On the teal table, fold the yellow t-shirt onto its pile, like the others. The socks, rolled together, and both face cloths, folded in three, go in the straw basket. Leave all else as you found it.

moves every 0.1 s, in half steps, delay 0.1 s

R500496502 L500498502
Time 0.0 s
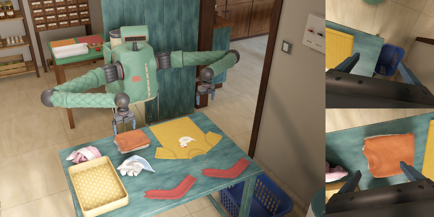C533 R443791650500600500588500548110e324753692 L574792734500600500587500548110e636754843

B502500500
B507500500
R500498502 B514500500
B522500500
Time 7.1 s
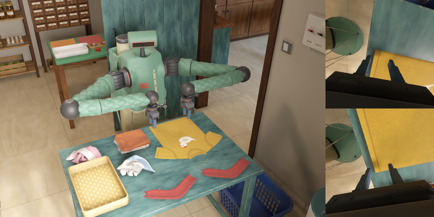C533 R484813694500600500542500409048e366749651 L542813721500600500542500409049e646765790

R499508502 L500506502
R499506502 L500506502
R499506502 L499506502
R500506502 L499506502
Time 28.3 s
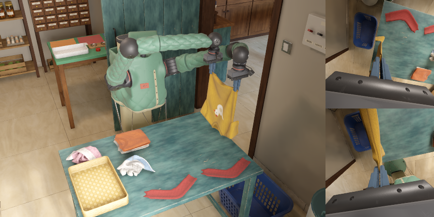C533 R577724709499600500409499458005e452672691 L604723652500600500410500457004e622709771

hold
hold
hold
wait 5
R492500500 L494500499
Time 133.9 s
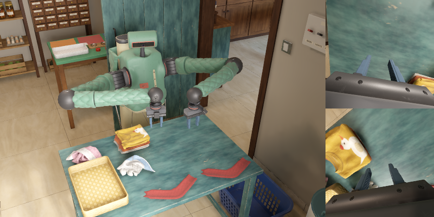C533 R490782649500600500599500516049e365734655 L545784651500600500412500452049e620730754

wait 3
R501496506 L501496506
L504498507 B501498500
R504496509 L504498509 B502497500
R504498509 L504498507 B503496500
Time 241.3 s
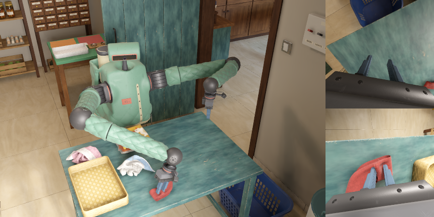C533 R496812546470593480422464449021e395726593 L572780674500600500480500402044e624744787

R500500502518500471500
R500498502518500473503
R498498500518500473500
R498498500515500478500
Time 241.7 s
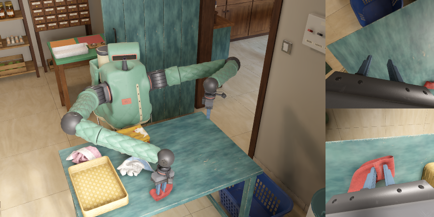C533 R496813547489599493417487445021e384732591 L572780674500600500480500402044e624744787

R498498500509500485500
R499498502
hold
hold
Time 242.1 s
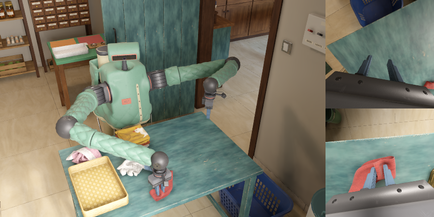C533 R496813546500600500417500445021e378736590 L572780674500600500480500402044e624744788

hold
hold
R497494503494504510506
R495488505490506519517e548476505
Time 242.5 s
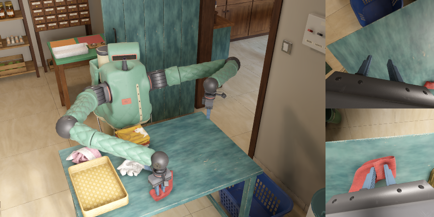C533 R496813546498600499416498446030e379735590 L572780674500600500480500402044e624744787

R496486507487508524500
R491490504487508522514
R488494503491508515500
R485498499495508505512
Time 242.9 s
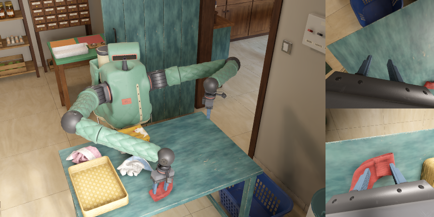C533 R495811548483598491415481451055e386729592 L572780674500600500480500402044e624744787

R485500498
R485502498500502498505
R489504497502500493500
R491506496507500488500
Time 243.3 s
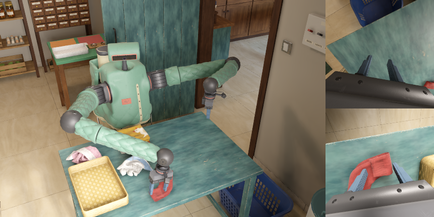C533 R493812547484598491414481453072e384729592 L572780674500600500480500402044e624744787

R493510498510500483500
R496510499511500479500
R496512501511500477500
R496508501511500479500
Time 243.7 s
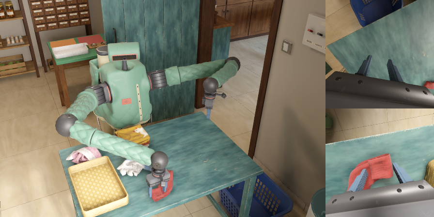C533 R492815546498600499412498452072e375735590 L572780674500600500480500402044e624744787

R499508502512500481500
R500506502510500483500
R498502500505500488500
hold
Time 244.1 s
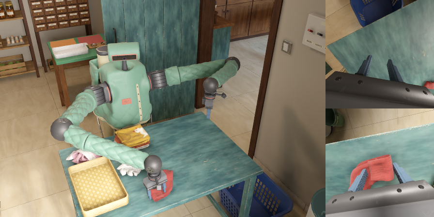C533 R492816546509599506413511453072e370740589 L572780674500600500480500402044e624744788

hold
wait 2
R498498500500500500493
R496498501501500498486
R496498501501500496500
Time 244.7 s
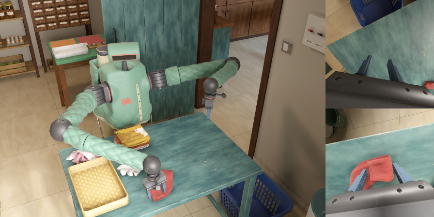C533 R492816546510599506413511453072e370741589 L572780674500600500480500402044e624744788

R496498501501500496490
R496498501501500496490
R496498499503500495495
R496498499503500495500
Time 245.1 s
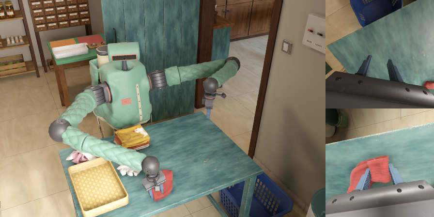C533 R492816546513599507413514453048e368742589 L572780674500600500480500402044e624744788

R498498499503500495492
R498498500504500493500
R496496501504500491496
R496498501502500493500
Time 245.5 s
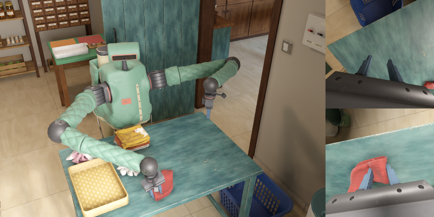C533 R492816546516598509414519453035e366743589 L572780674500600500480500402044e624744788

R496498501503500495500
hold
hold
hold
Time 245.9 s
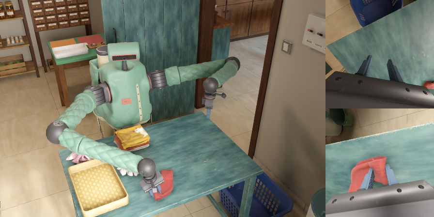C533 R492816546520597511414523454031e364745589 L572780674500600500480500402044e624744788

R496500499501500496495
R493500498504500491490
R491500496506500490490
R491498498506500490496
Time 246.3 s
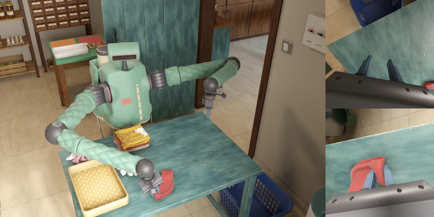C533 R491816546524596513415527454020e363746589 L572780674500600500480500402044e624744787

R491498498505500488500e495518497
R491498498505500488495
R491500498505500488500
R494498499506500490496
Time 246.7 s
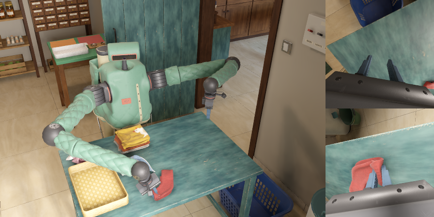C533 R490816545532593517418536455012e358749590 L572780674500600500480500402044e624744788

R494500499504500493500
R496500499503500495500
R496500499
hold
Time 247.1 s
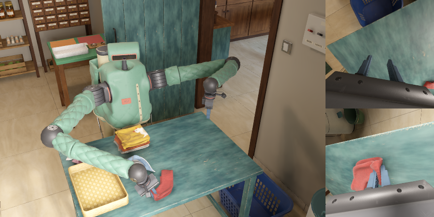C533 R489816545535591520420540456008e356751590 L572780674500600500480500402044e624744788

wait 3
R496500499499502502500
R496498499497500505500
R496496501496500507500
R498494500494500510500
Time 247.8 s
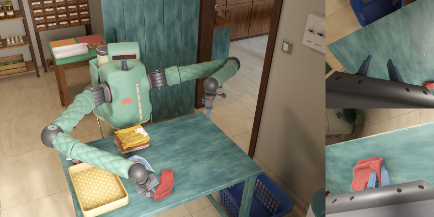C533 R489816545534592519419539456009e357751590 L572780674500600500480500402044e624744788

R499490502493500512500
R501488504491498515500
R501488504490498519500
R500490502489498521500
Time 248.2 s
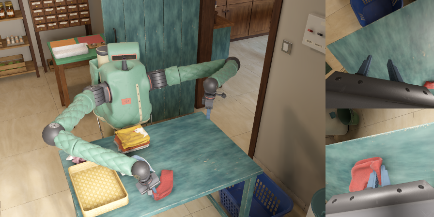C533 R489815545526595514416530454009e360747590 L572780674500600500480500402044e624744788

R500488502487498522500
R501486504487498524500
R501486504486498526500e560462502
R503486503484498529500e566462502
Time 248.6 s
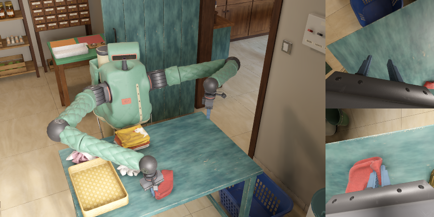C533 R490813545511599506414513451009e367740590 L572780674500600500480500402044e624744788

R503486503482498529500
R503486503481498531500
R501490504481496531500
R503492505481496531500
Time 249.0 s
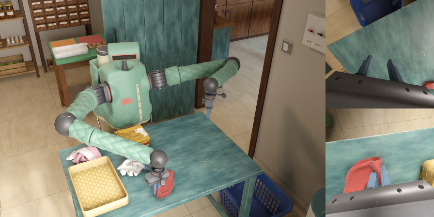C533 R491811546490599494414488450009e379731591 L572780674500600500480500402044e624744788

R503494505481496531500
R506496507481496531500
R506498507480496530500
R506498507480496530500
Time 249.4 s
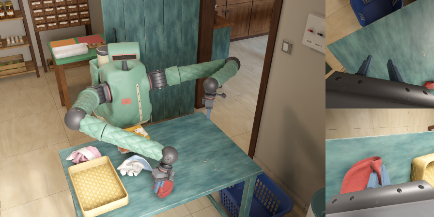C533 R492811547468593480422463451009e392725593 L572780674500600500480500402044e624744787

R503496505482496529500e579488513
R506496507482496527500
R506496507483496525500
R503500505485496522500
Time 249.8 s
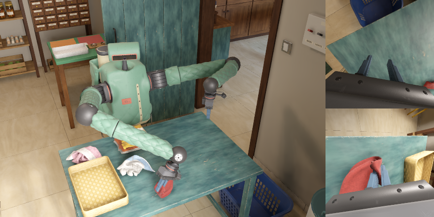C533 R494810548449579466434439456008e408720597 L572780674500600500480500402044e624744787

R501500504485496522500
R503502505486496520500
R503502505488498517500
R501504504489498515500
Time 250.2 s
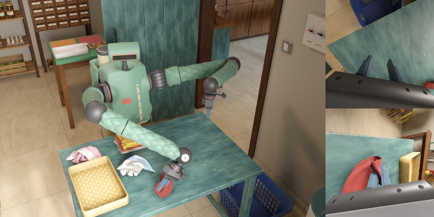C533 R495811549439567457446426461008e417719599 L572780674500600500480500402044e624744787

R500504502491498513500
R500504502492498510500
hold
R499500502497498503500
